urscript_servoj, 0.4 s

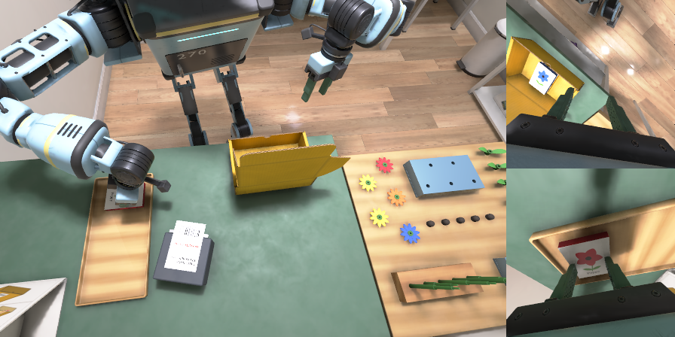R joints 136 50 -115 110 -96 100 -19, 466 -353 33, -11 -46 -88, 98 -22 -1, 52. L joints 114 61 -57 131 -77 101 -95, 397 241 171, 9 -16 -98, -24 95 -18, 60. Torso joints 330. Base. Camera 785 -102 707, -38 17 -91, 33 94 4
servoj([2.3671, 0.8806, -2.0114, 1.9284, -1.6728, 1.7425, -0.3355]) # right
rq_move(135) # right
servoj([1.9940, 1.0712, -0.9954, 2.2807, -1.3511, 1.7698, -1.6566]) # left
rq_move(116) # left
set_torso([0.330])
set_base([0.000, 0.000, 0.0000])

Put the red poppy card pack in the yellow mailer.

servoj([2.3771, 0.8825, -2.0054, 1.9276, -1.6606, 1.7599, -0.3449]) # right
rq_move(52) # right
servoj([1.9945, 1.0704, -0.9953, 2.2796, -1.3506, 1.7702, -1.6567]) # left
set_base([0.000, 0.000, -0.0001])
